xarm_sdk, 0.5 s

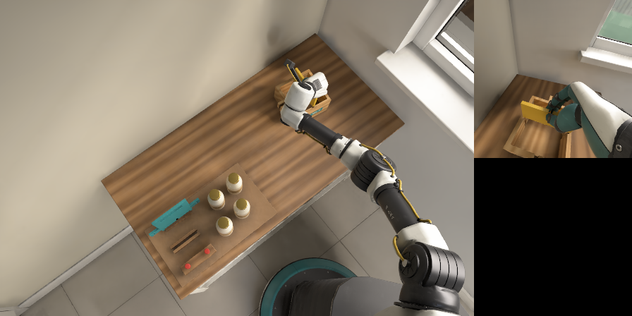R 311 -786 959, 24 -34 -91, -77 -64 4, 0, tips 15 38 124, 23 53 125, 7 53 125, -10 40 60, -19 35 58. Base. Camera 383 -74 2170, 9 -30 -95, -97 -22 -2
arm.set_servo_cartesian([310.5, -785.9, 959.1, 177.4, -24.6, -49.3])
arm.set_gripper_position(3)
arm.move_thumb(15.1, 37.7, 123.8)
arm.move_index(23.0, 52.8, 125.5)
arm.move_middle(7.0, 53.4, 125.1)
arm.move_ring(-9.6, 40.4, 60.4)
arm.move_little(-19.3, 35.3, 58.5)
base.move(0.0, 0.0, 0.0)

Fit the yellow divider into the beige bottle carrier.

arm.set_servo_cartesian([310.3, -786.4, 946.7, 177.0, -24.6, -49.1])
arm.set_gripper_position(0)
arm.move_thumb(16.6, 55.7, 116.8)
arm.move_index(21.0, 42.9, 121.4)
arm.move_middle(5.8, 44.5, 120.7)
arm.move_ring(-9.8, 40.5, 59.8)
arm.move_little(-18.6, 35.5, 58.6)
